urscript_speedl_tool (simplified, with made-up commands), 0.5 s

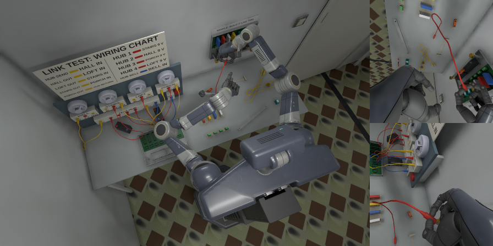R 196 1081 772, 14 98 -10, -93 17 33, 0, tips 20 35 106, 20 56 108, 7 45 63, -10 43 56, -22 42 51. L 208 1034 643, 33 0 94, -24 -97 9, 16, tips 15 -25 125, 15 -69 125, 6 -44 74, -10 -40 66, -22 -39 60. Base. Camera 1474, -3 93 36, 100 3 0

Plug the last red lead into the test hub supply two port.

right: speedl(in_tool([0.000, -0.001, 0.001, 0.00, 0.00, 0.00]), a=5)
right: rq_move(254)
right: set_thumb([0.000, 0.000, 0.000])
right: set_index([0.000, 0.000, 0.000])
right: set_middle([0.000, 0.000, 0.000])
right: set_ring([0.000, 0.000, 0.000])
right: set_little([0.000, 0.000, 0.000])
left: speedl(in_tool([0.001, -0.001, -0.003, 0.00, 0.00, 0.00]), a=5)
left: rq_move(212)
left: set_thumb([0.000, 0.000, 0.000])
left: set_index([0.000, 0.000, 0.000])
left: set_middle([0.000, 0.000, 0.000])
left: set_ring([0.000, 0.000, 0.000])
left: set_little([0.000, 0.000, 0.000])
set_base([0.000, 0.000, 0.000])
